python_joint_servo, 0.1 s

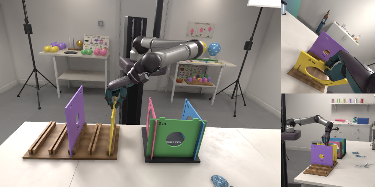R joints -33 85 -85 95 50 55 57, 497 -257 951, -4 -13 -99, -26 -95 14, 0, tips 15 38 123, 22 52 125, 6 52 124, -9 40 62, -21 38 55. Torso joints 728. Base. Camera 1116 -378 1283, -86 33 -40, 32 94 8
arm.servo_j([-0.573, 1.490, -1.491, 1.659, 0.865, 0.965, 0.990])
arm.gripper.move(0.000)
arm.move_thumb(0.015, 0.038, 0.123)
arm.move_index(0.022, 0.052, 0.125)
arm.move_middle(0.006, 0.052, 0.124)
arm.move_ring(-0.009, 0.040, 0.062)
arm.move_little(-0.021, 0.038, 0.055)
torso.move(0.728)
base.move(0.000, 0.000, 0.000)

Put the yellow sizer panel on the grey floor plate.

arm.servo_j([-0.577, 1.466, -1.512, 1.659, 0.846, 0.982, 0.980])
arm.move_thumb(0.020, 0.071, 0.106)
arm.move_index(0.019, 0.033, 0.116)
arm.move_middle(0.005, 0.038, 0.115)
arm.move_ring(-0.010, 0.040, 0.062)
arm.move_little(-0.020, 0.038, 0.055)
